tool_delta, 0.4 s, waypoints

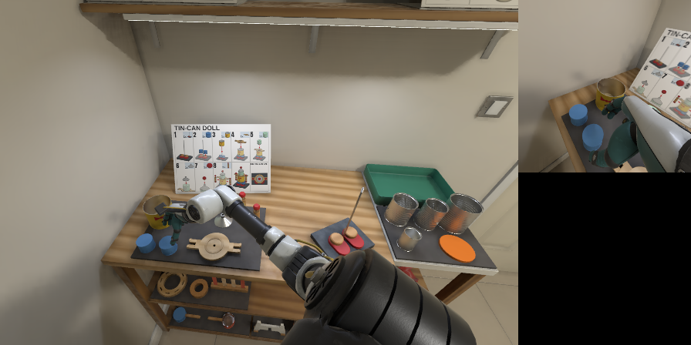R -282 626 452, -42 88 -23, -47 1 88, 69, tips 15 5 125, 24 89 126, 6 89 125, -10 40 66, -21 39 59. Base. Head -51 39. Camera 1510, 1 64 77, 100 -1 0

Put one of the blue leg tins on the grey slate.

R499510510497504504501t500499499i500500500m500500500r500500500l500500500 B500500500
